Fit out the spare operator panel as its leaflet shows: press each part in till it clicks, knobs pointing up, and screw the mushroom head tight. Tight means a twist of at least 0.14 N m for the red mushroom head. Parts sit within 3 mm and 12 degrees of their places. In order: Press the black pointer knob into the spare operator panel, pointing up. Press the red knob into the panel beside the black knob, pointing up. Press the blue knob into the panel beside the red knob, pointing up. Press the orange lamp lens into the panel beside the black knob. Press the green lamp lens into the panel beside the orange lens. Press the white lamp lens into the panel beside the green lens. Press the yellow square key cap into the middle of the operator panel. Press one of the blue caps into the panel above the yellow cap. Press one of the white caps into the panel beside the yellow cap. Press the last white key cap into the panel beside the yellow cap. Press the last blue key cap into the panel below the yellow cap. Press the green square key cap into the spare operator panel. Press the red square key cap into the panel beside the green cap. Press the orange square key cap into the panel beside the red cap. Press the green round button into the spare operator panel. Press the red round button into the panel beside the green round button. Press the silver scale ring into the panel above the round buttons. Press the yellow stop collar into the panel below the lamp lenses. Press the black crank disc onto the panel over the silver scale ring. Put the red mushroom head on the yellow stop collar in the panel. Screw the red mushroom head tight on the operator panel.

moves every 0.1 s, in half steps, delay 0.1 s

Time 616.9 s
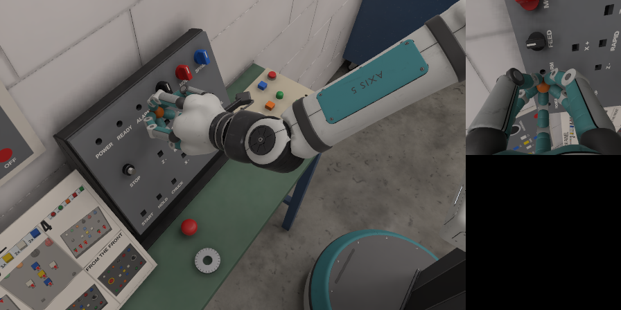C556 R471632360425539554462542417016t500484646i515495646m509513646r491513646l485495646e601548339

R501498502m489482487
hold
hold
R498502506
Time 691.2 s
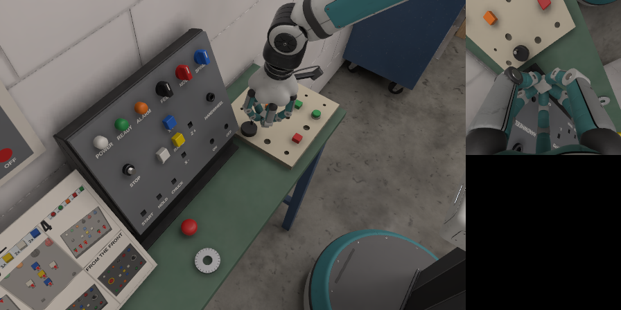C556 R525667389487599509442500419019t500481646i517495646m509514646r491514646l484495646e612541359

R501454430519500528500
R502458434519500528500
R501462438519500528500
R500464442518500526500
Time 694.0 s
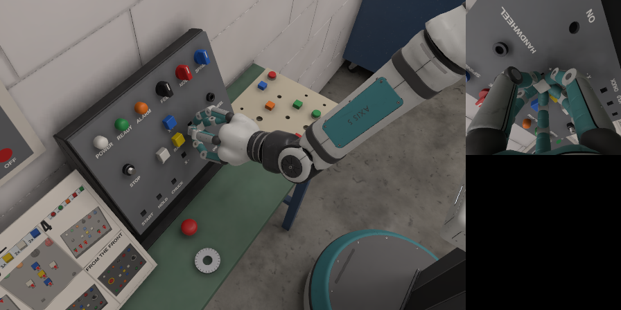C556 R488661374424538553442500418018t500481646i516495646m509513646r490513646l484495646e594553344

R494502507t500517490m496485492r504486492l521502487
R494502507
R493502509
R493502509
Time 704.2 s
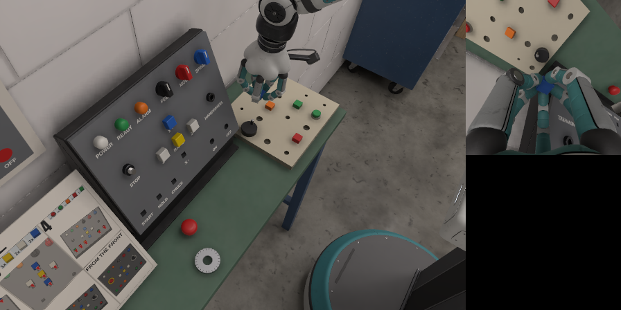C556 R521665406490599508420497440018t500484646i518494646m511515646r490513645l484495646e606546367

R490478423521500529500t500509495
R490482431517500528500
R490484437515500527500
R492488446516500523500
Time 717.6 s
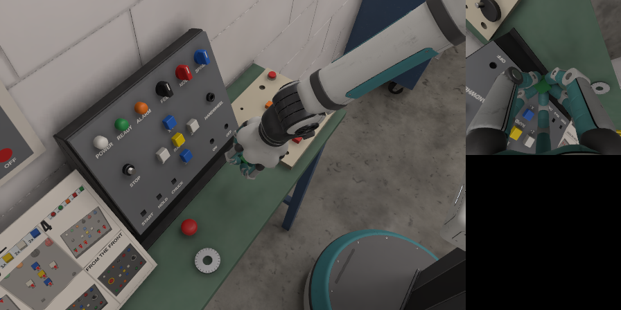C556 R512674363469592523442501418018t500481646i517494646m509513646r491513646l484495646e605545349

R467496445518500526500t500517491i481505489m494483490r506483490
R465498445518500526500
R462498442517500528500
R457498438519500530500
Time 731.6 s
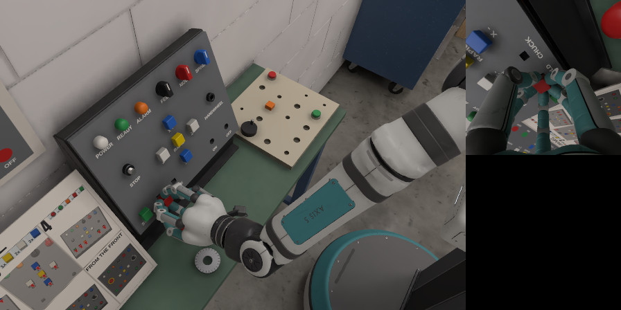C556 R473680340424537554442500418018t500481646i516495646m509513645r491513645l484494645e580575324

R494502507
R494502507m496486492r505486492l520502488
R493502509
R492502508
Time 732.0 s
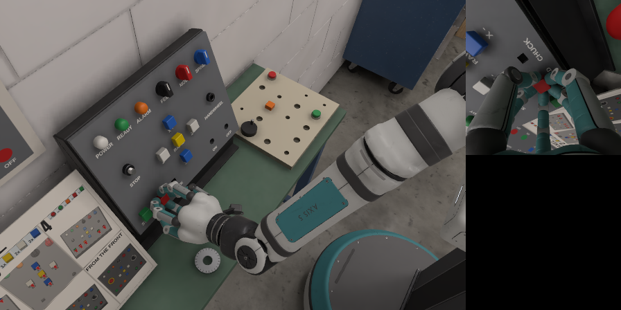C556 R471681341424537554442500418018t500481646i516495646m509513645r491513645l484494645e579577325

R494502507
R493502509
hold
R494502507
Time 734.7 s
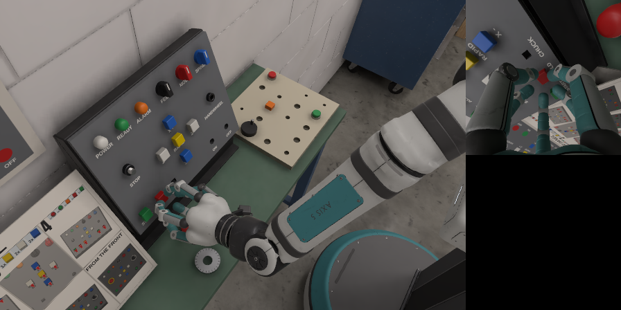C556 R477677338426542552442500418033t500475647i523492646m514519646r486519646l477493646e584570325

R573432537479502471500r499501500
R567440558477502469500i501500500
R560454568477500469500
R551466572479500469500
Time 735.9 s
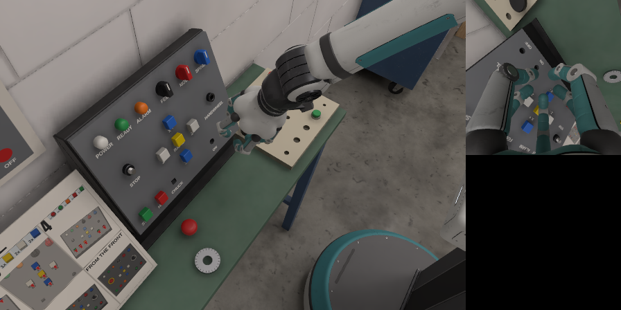C556 R510660374468592523442500419034t500475647i524492646m515520647r485521646l476492647e612541352

R539524592479500469500
R540528594479500471500
R540534594482500474500
R538540594485500479500
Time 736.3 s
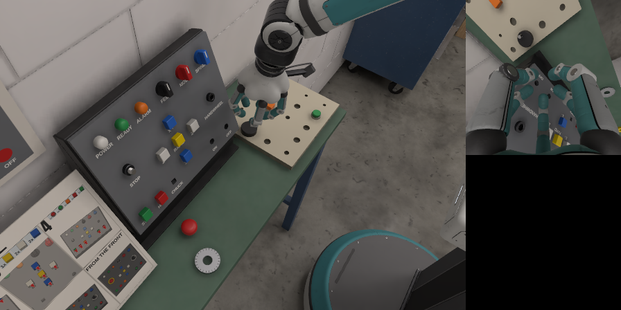C556 R519665394490599507442500419034t500475647i524492646m515520647r485521646l476492647e606546363

R537546591491500487500
R538550589
R537554585
R533558582
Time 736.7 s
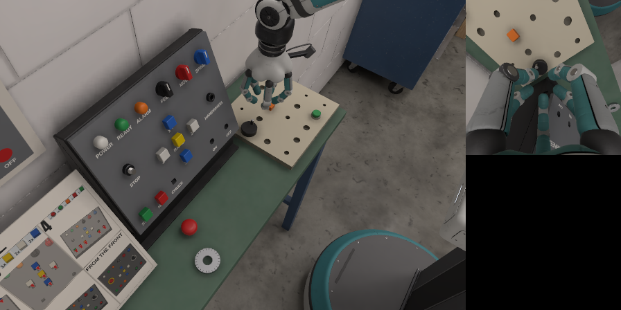C556 R527675414500600500442500419035t500475647i524492646m515520647r485521646l476492647e601554375

R530560573
R526560563
R519552545
R511540526
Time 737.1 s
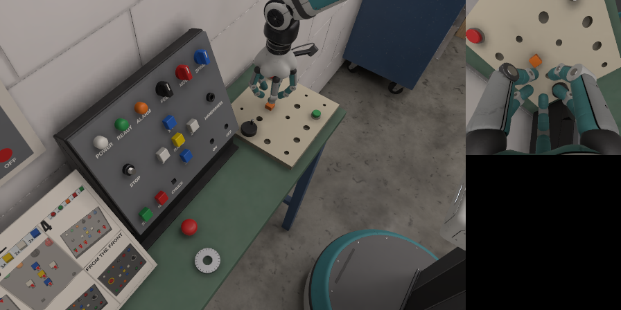C556 R534691431500600500442500419035t500475647i524492646m515520647r485521646l476492647e597563387

R508522510
hold
hold
R502498501
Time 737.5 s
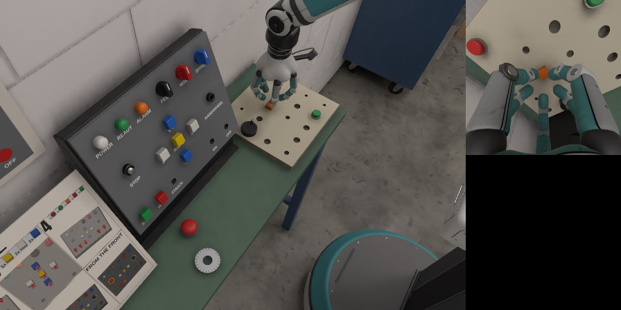C556 R534695434500600500442500419035t500475647i524492646m515520647r485521646l476492647e597565389

R502500501
R502514501
R502528499
R502538499
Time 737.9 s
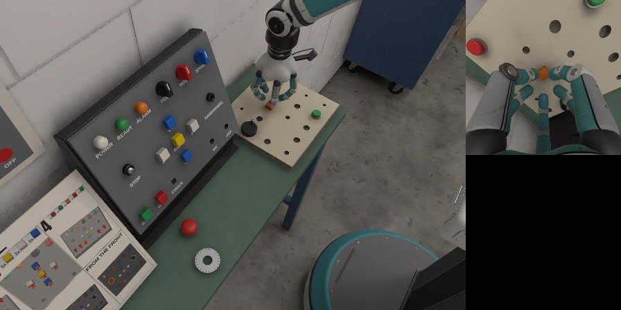C556 R534697434500600500442500419035t500475647i524492646m515520647r485521646l476492647e596567389

R502538501
R502530501
R504518501
R502506501
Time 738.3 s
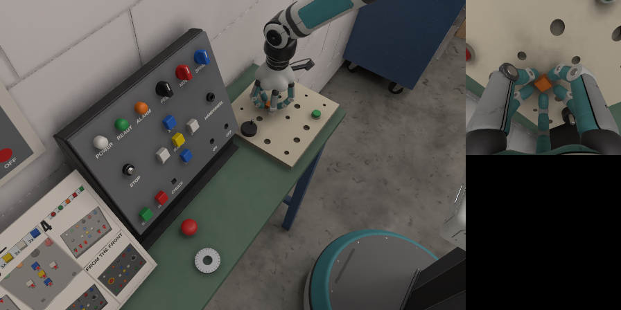C556 R534704434500600500442500419035t500475647i524492646m515520647r485521646l476492647e594570391

hold
R502500499
hold
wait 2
Rt500504500i497501500m498497500r501498500l503501500
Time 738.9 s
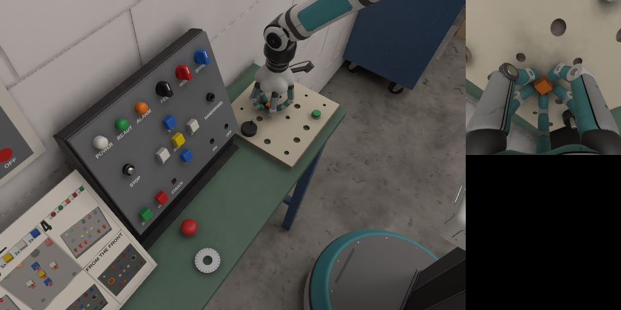C556 R534705434500600500442500419034t500475647i524492646m515520647r485521646l476492647e593571391

Rt500507500i494502500m496495500r504495500l507502500
Rt500505500i491503500m497496500r505492500l505502500
Rt500506500i495501500m497496500r503496500l506502500
Rt500502500i495502500m497495500r503496500l506502500
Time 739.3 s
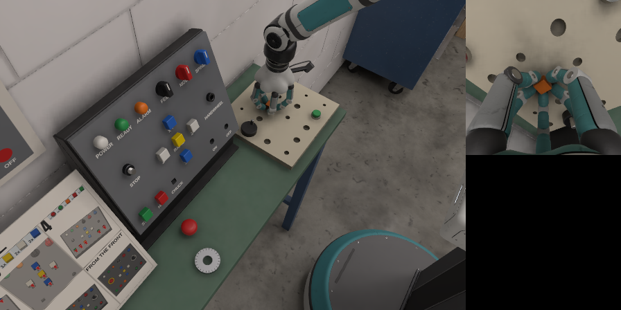C556 R534705434500600500442500419024t500480647i518494647m512516647r488516647l481494647e593571391

Rt500503498i496501498m497496498r503496498l504501498
Rt500509495i488504493m493490493r508489493l511503493
Rt500515492i481506488m489484488r512483488l518506488
Rt500516491i480506487m488483487r512483487l520506487
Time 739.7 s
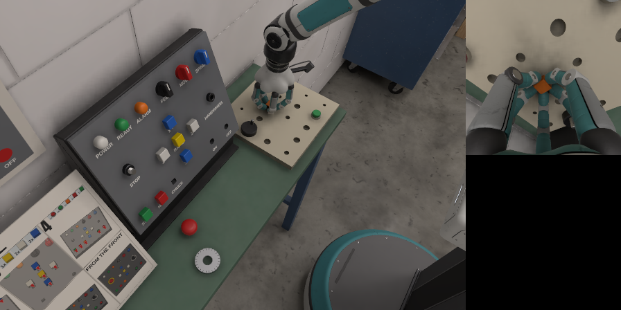C556 R534706434500600500442500419020t500481647i516495646m510514646r490515646l483495647e593571391

Ri481506488m490484488r510484488
Rm490484489r509484489
Rm491485489
hold
R502488501
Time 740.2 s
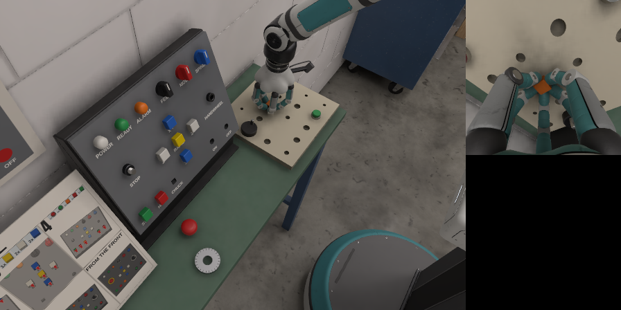C556 R534706434500600500442500419018t500482646i516495646m509514645r491514645l484495646e593571391

R502466501
R500444492i481505488m492484490r507484490l519505488
R497428474
R492424454
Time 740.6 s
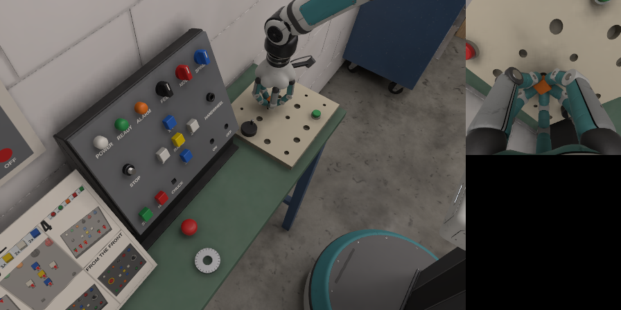C556 R534699433500600500442500419018t500482646i516495646m509514645r491514645l484495646e595567389

R487428436
R484436423498498499500
R480444414
R479450409
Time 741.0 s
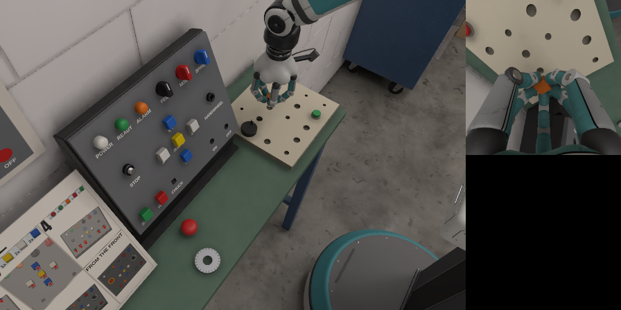C556 R531684420500600501442500418018t500482647i516495646m509514645r491514645l484495646e599556379

R478456409r506483490
R478460407501500504500
R479466405507500512500
R481470405515500521500
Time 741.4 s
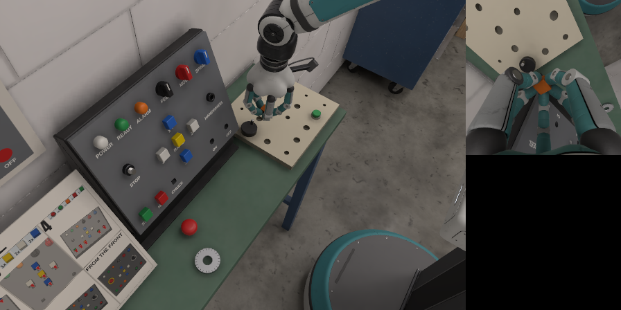C556 R526674399499600501442500418018t500482647i516495646m509514645r491514645l484495646e602550368

R481476412518500526500i481504488m493484490l520505488
R481480420519500528500
R481484426521500531500
R484488431519500528500
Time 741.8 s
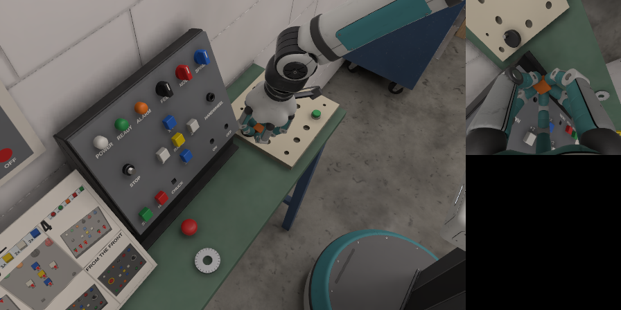C556 R520669380481597514442501418018t500481647i516495646m509514645r491514645l484495646e609543356

R486490440516500525500
R485492448516500523500t500516491m494484491r505483491
R485496450514500523500
R484498452514500523500
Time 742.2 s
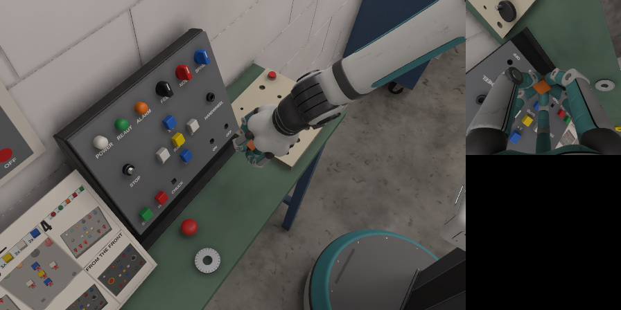C556 R515667366461588528442501418018t500481647i516495646m509513645r491513645l484495646e612540347

R484498454514500523500
R478500450516500525500
R474502445519502528500
R464506442521502529500t500516490m495485491r504483490l520504487
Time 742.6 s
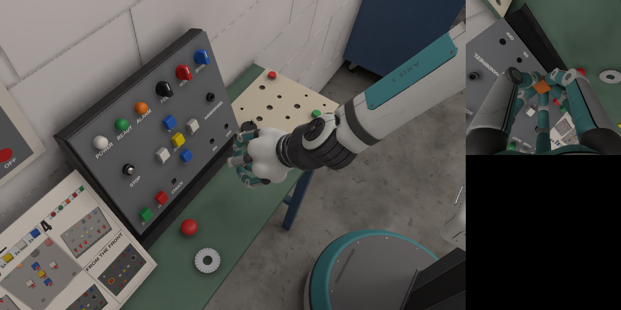C556 R511667356449578537442500418018t500481647i516495646m509513645r491513646l483495646e610542342

R457512445521500531500
R446522456521498531500
R438530468521498531500
R434534490519500530500m496486492r504485491
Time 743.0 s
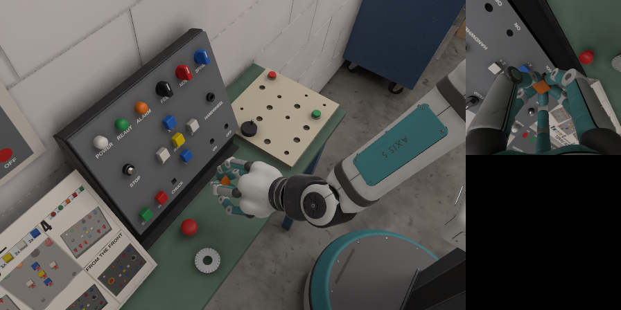C556 R500670345434558547442501418018t500481646i516495645m509513645r490513645l484495646e599550332

R434534513517500528500
R446530524512500518500
R460522526506500508500
R480508519
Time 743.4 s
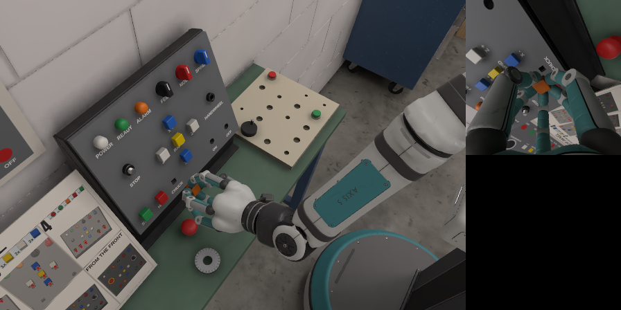C556 R486677345425539553442500418018t500481646i516495645m509513645r490513645l484495646e585566327

R496500507t500517490i481503488m497486493r504485492l521504487
hold
hold
R496502507
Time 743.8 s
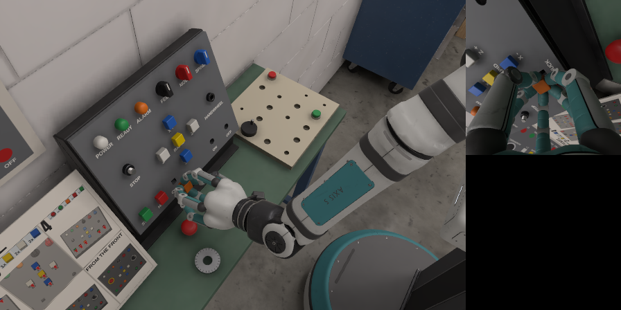C556 R483678347424538554442500418018t500481646i516495645m509513645r490513645l484495646e583568328

R489506511
R487506511
R489504511
R491502510499500502500t500518490i480502488m498486493r503485492
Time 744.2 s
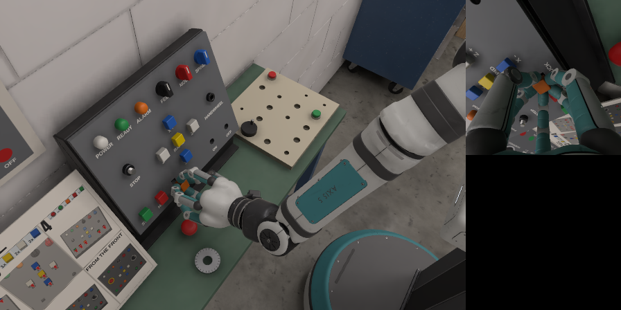C556 R480680349425538554442500418018t500481646i516495645m509513645r490513645l484495646e582570329

R494502507
R494502507
R493502509
R492502508
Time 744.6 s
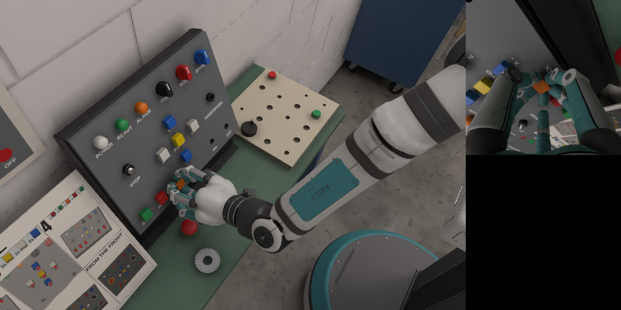C556 R478681351424538554442500418018t500481646i516495645m509513645r490513645l484495646e580572330

R493502509
R494502507m498487494r502486493l521503488
R492502508
hold
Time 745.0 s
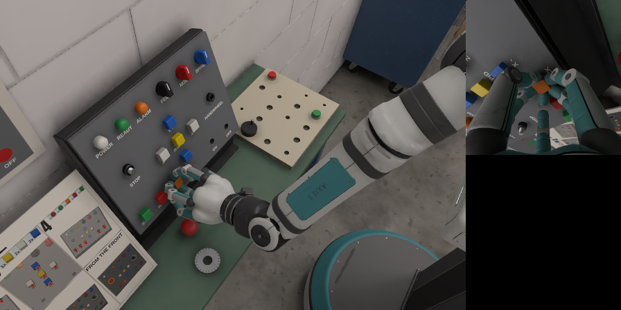C556 R477681351424537554442500419018t500481646i516495645m509513645r490513645l484495646e580573330

hold
R496502507
R496500505
R492502508
R488506513
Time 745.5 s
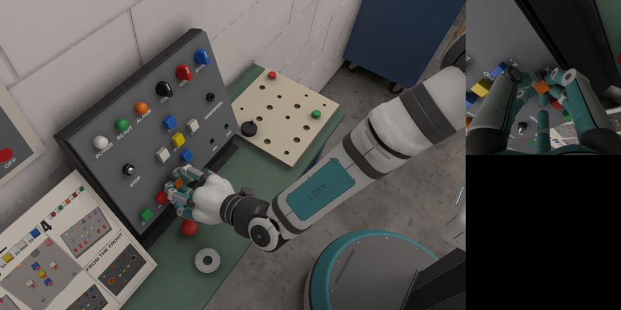C556 R477681351424537554442500419018t500481646i516495645m509513645r490513645l484495646e580573330

R486506513t500515492i482506489m489485489r511485489l519506488
hold
hold
R496500505
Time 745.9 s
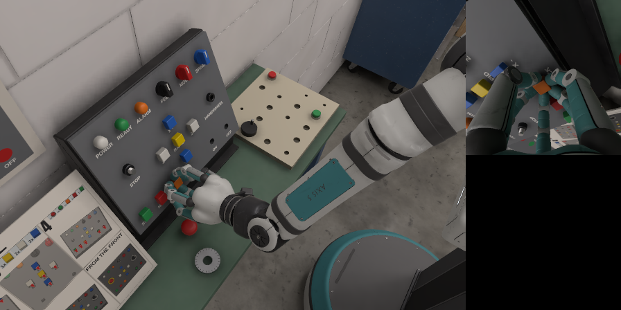C556 R477681352425537554441500419018t500482646i516496645m508514645r491514645l484496645e579574330

R502498501
R504496499
hold
hold
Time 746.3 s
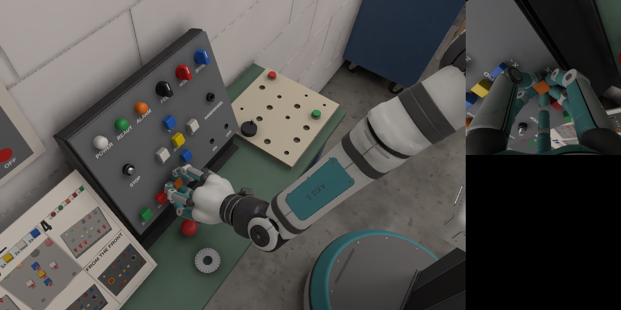C556 R477681351425538554442500419018t500482646i516496645m508514645r491514645l484496645e580573330

hold
hold
R504496499
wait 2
Rt500508496i490502495m495492495r505492495l510503495
R502496499t500500499i499500500m500499500r500499500l501500500
Rt500499500i501500500m500501500r500501500l499500500
Rm500501500r500501500
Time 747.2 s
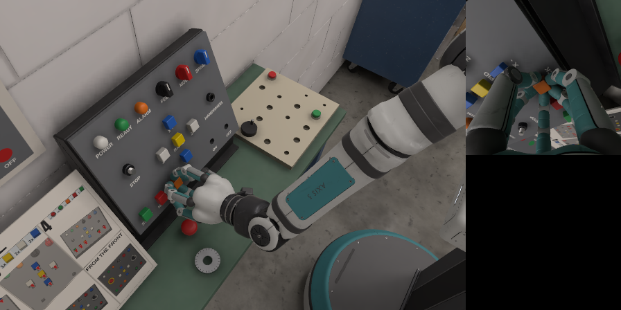C556 R477681351425538554442500419019t500481646i517496646m509514646r491514646l483496646e580573330

Rt500500499i500500499m501501499r499501499l500500499
Rt500500499i500500499l499500499
Rt500498499i502499499m502502500r498502500l497499499
R506496500i502500499m501501500r499501500l498500499
R520490489t500495500i506498500m504504501r496504501l495498501
R537480477499500498500t500496501i505498501m504504501r496504501
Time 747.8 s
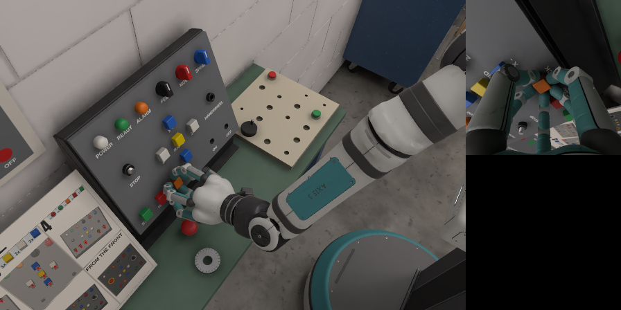C556 R478681351424538554442500418026t500477646i520495645m510517645r489517645l480495645e581571330

R553466465492500490500i504498501m504504501r496504501l496498501
R567458460486500482500i502498501l498498501
R577450463482500476500m502501500
R583446469481500472500r499501500l499499500
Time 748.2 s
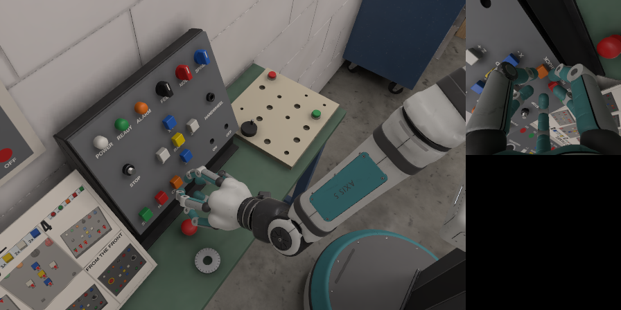C556 R488675344427546551442500418035t500473646i524493646m514521646r486521646l476493646e589562328

R584446488479502469500
R583452508477502469500
R579464530477500469500
R573476545477500469500
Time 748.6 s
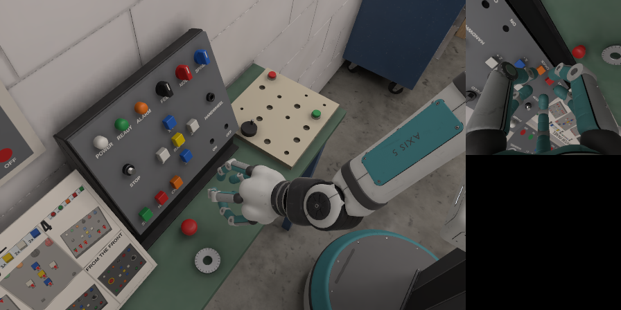C556 R508664342441569542442500419037t500473647i525492646m515521646r485522646l475492646e611542336

R564488555479500469500
R555494557481500472500
R550500559481500472500
R547504563480500474500
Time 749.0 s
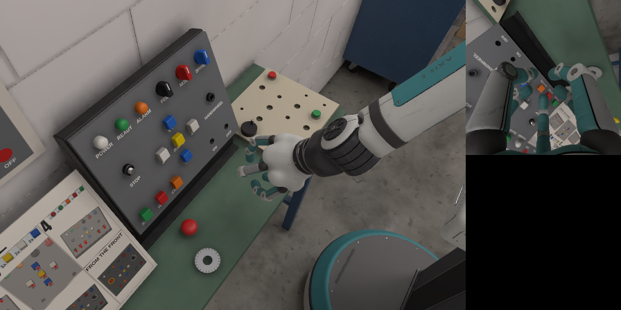C556 R522662353458586530442500418037t500473647i525492646m515521646r485522646l475492646e621536344

R548508565480500474500
R551512570481500472500
R550514574479500469500
R552520581479500469500
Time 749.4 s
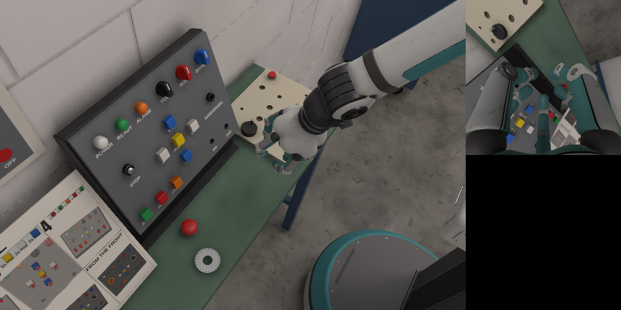C556 R531665365474595518442500418037t500473647i525492646m515521646r485522646l475492646e622536349

R553526585479500471500
R553528587482500474500
R555530588487500480500
R555532586492500490500
